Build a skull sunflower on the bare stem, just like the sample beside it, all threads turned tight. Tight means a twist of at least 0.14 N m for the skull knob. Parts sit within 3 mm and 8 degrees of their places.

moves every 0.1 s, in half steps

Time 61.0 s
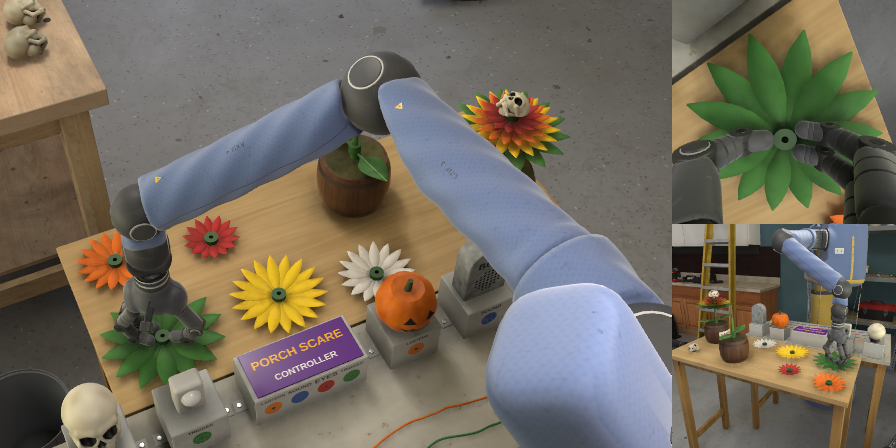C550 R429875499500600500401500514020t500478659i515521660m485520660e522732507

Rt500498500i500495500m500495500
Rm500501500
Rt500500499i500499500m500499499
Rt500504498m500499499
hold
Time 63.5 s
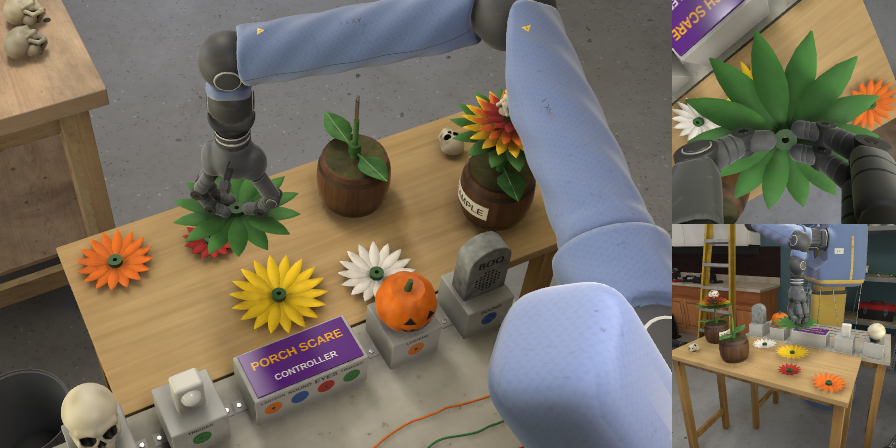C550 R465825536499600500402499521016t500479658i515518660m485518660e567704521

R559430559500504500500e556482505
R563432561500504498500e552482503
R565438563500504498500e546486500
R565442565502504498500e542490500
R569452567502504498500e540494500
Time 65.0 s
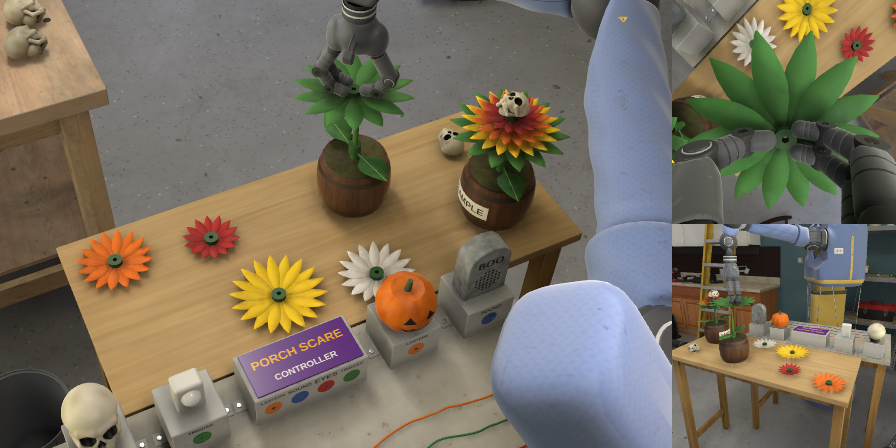C550 R517804589499600500405500530016t500479658i515518660m485518660e601701522

hold
hold
hold
hold
hold
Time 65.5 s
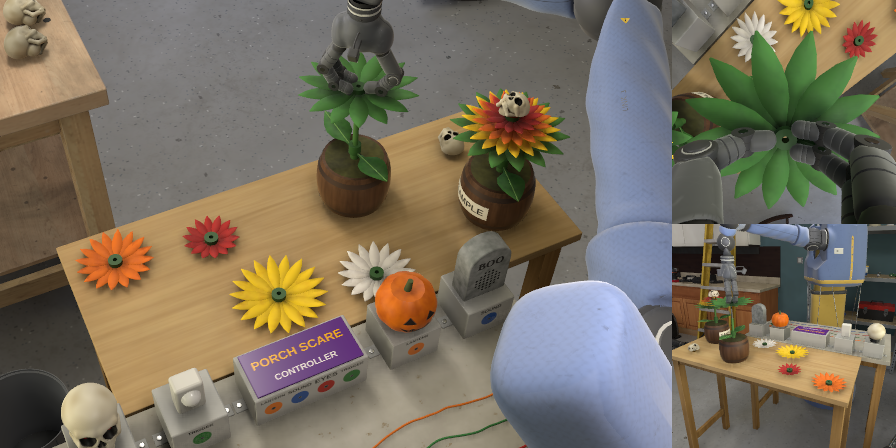C550 R518804591500600500405499530016t500479658i515518660m485518660e601701522

R500496496
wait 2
R500502494502494502500
R500508494504490504500
R502510496504492502500
R502510496
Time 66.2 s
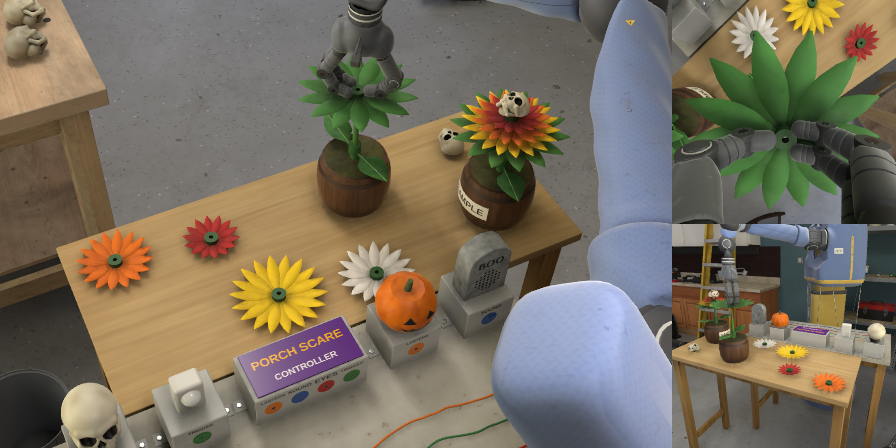C550 R518806590498600502403498525016t500479658i515518660m485518660e604702522

R500512496
R500516496
R500528496
R500542496e486516504
R500550496e484516504
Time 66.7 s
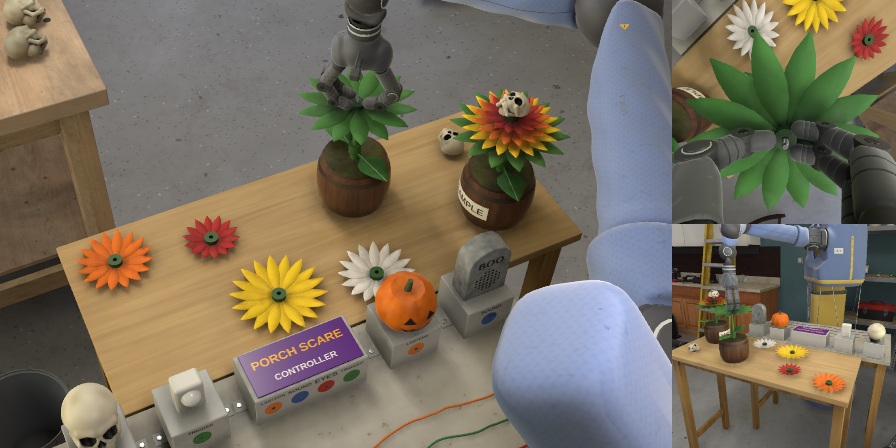C550 R518815590498600502403498525016t500479658i515517660m485518660e603705522

R500548496e484518504
R500534496
R500518496
R502504496
hold
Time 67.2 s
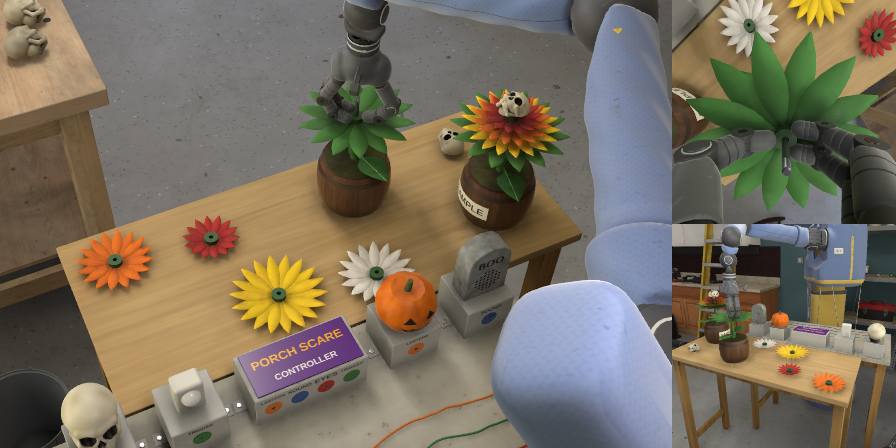C550 R518822590498600502403498525016t500479658i515517660m485518660e602707522

hold
Rt500502499i500498499m500497498
R500496496t500501500i500499500m500499500
Rt500498500i500502500m500502500
Rt500497500i500503500m500503500
Rt500496500i500505500m500505500
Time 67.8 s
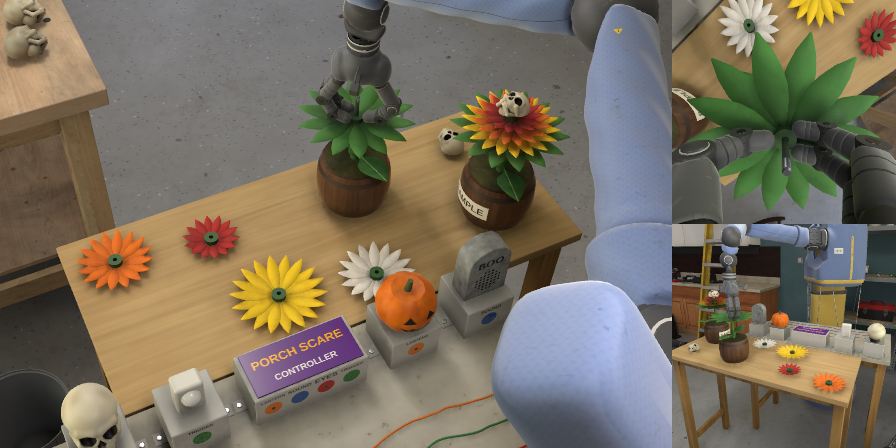C550 R518822590498600502403498525020t500477659i515519660m485520660e602707522

hold
Rt500497500
hold
Rt500498500
hold
R502492496
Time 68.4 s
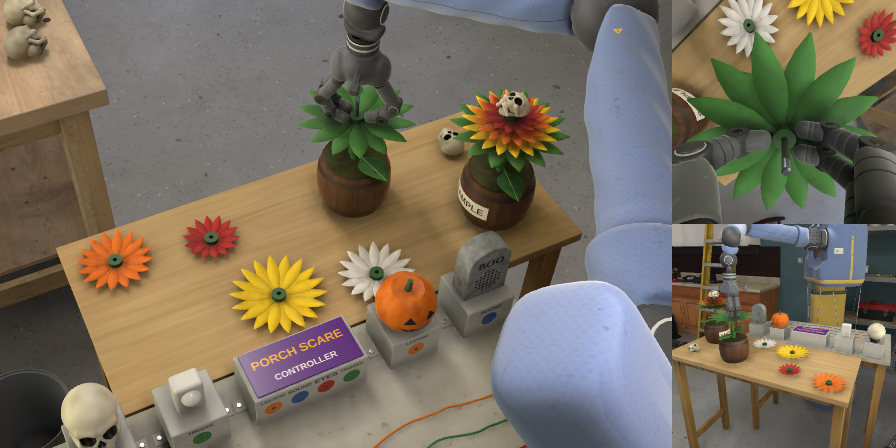C550 R518822590498600502403498525027t500474658i515522660m485523660e602707522

R500486496
R498478492t500501500i500501500m500501500
R494472484
R488468470
R478466456
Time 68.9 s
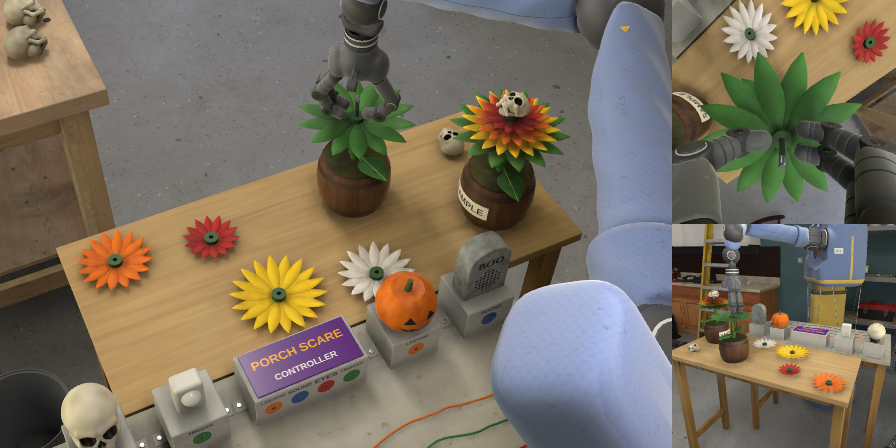C550 R516816586498600503403497525027t500474658i515523660m485524660e604706522

R467466438e492490500
R457470420e488486500
R451482407e488490500
R451502403498498500500
R453524409
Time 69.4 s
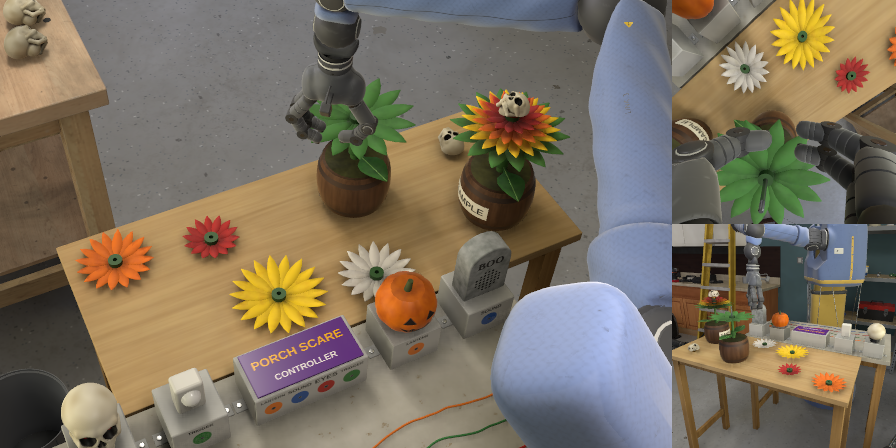C550 R504813565498600503403498524027t500474658i515523660m485524660e603703522

R455542416
R459558420496500498500e460516506
R463568426e456518506
R463574432e458524506
R469578436e464530506
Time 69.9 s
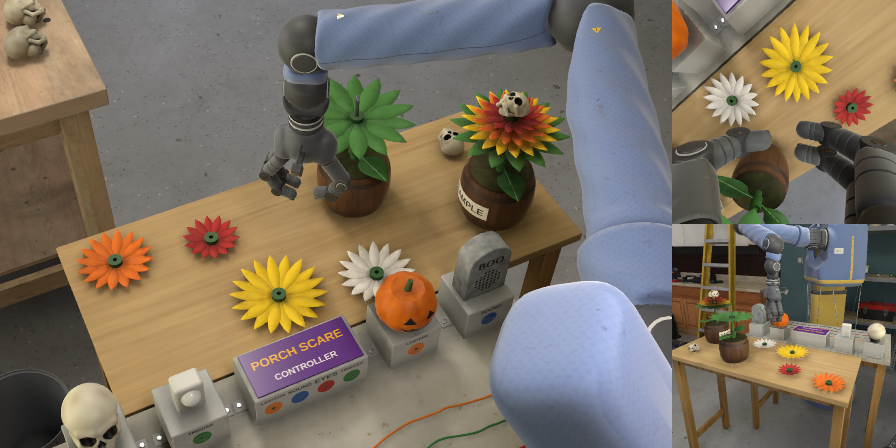C550 R493831545500600501403500525027t500474658i515523660m485524660e594707523

R471580438e456528504
R471582440
R471582442498498502500
R471582442
R473578446e450534499
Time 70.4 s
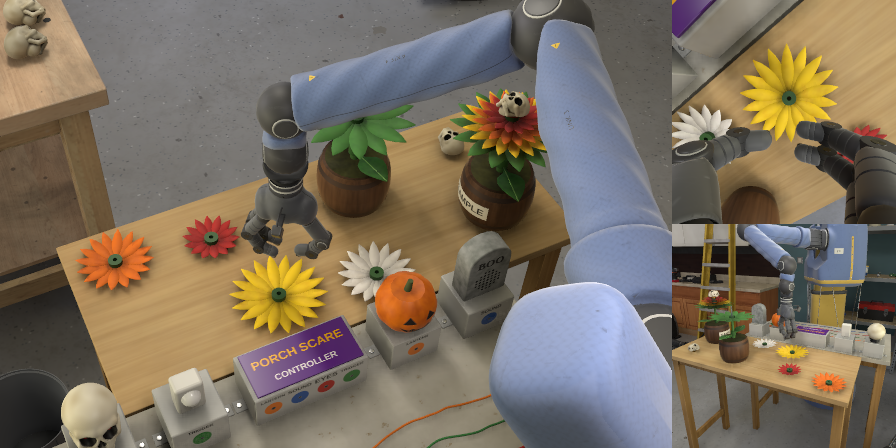C550 R485854530500600500403500524027t500474658i515523660m485524660e582715524

R476568454500500500500
R482552464
R490544474
R494526486
R498510494
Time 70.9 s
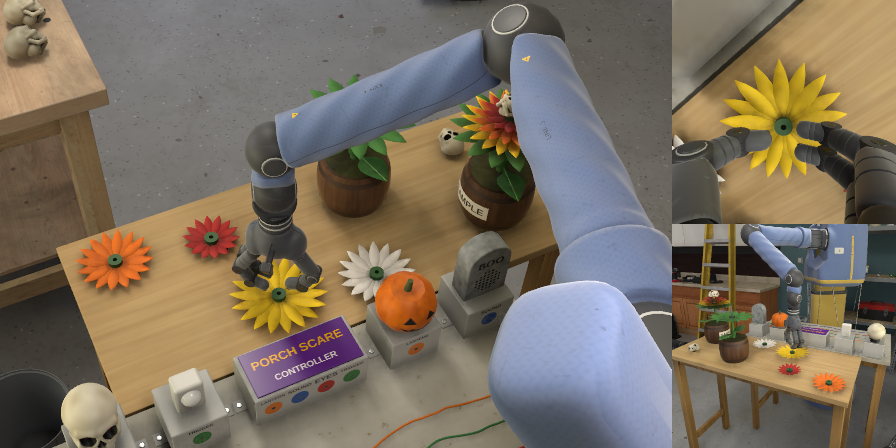C550 R481866523500600500403500524027t500474658i515523660m485524660e573722523

hold
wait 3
R502496498
hold
hold
hold
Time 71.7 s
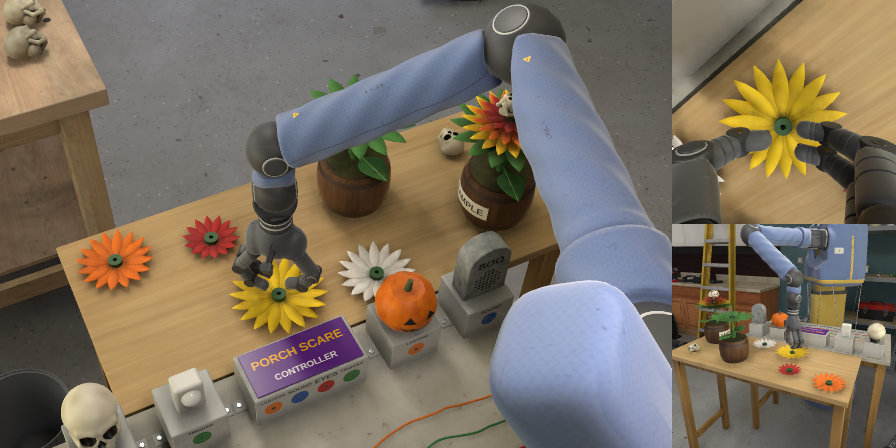C550 R481866523500600500403500524027t500474658i515523660m485524660e573722523

R504512498
R506528496e496528500
R504534496e500544500
R502528498
R502522498
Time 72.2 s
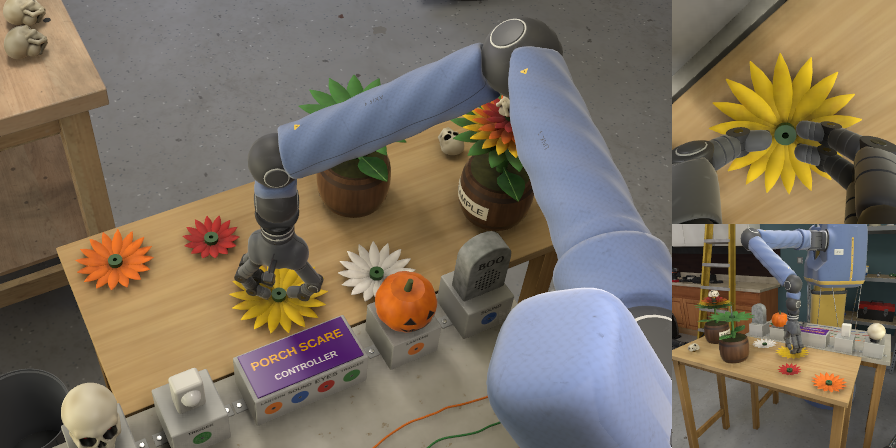C550 R482874524500600500403500524027t500474658i515523660m485524660e573728523

R500514496
hold
R500500496
hold
hold
Rt500505500i500495500m500495500
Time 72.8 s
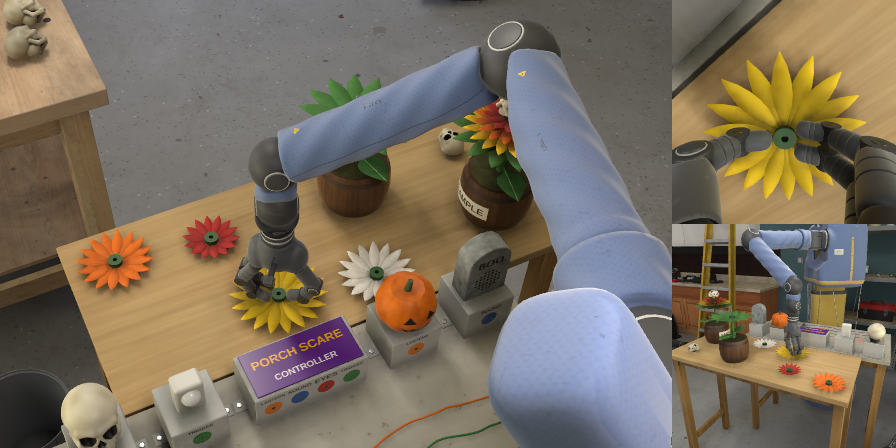C550 R482875523500600500403500524026t500475658i515523660m485523660e572729523

hold
hold
Rt500498501i500496501m500495501
Ri500501500m500495500
Ri500501500m500495500
Rt500501499i500499499m500500499
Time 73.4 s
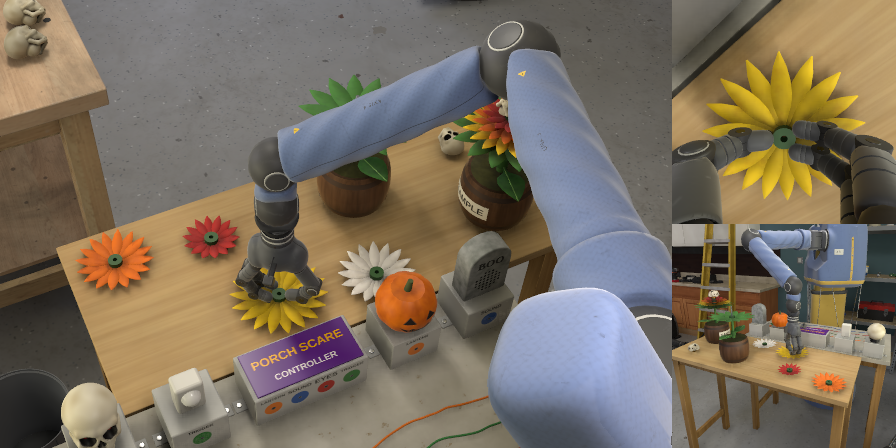C550 R482875523500600500403500524019t500476658i515519660m485516660e572729523

Rt500504499i500497499m500500499
Rt500506498i500495499m500498499
Rm500498499
Rm500496499
hold
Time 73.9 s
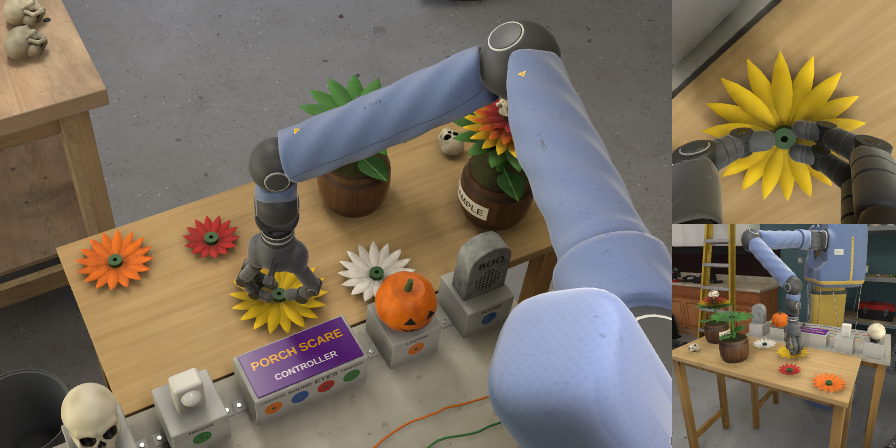C550 R482875523500600500403500524017t500478658i515518660m485517660e572729523

R502494498i500496498
R502486498
R502474500
R502464502
R506450506
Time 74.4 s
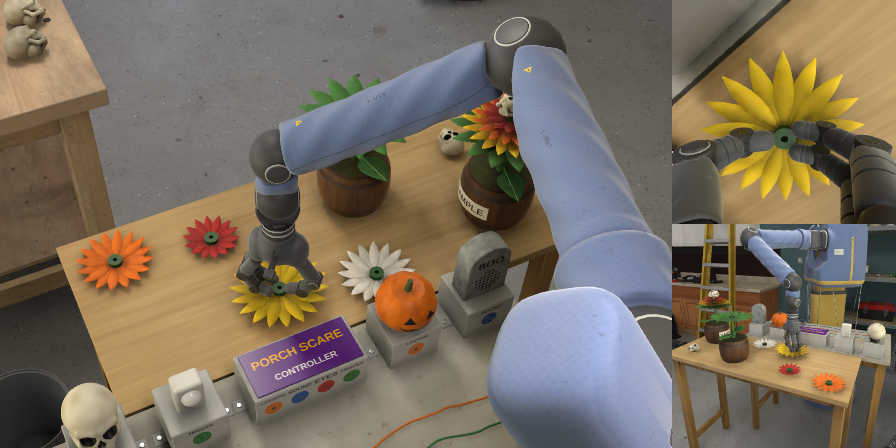C550 R482870524500600500403500524017t500478658i515518660m485517660e574727523

R510432510
R510414516e528466502
R512400520500502500500e528458500
R514392522e534456500
R516390524500502498500e530460498
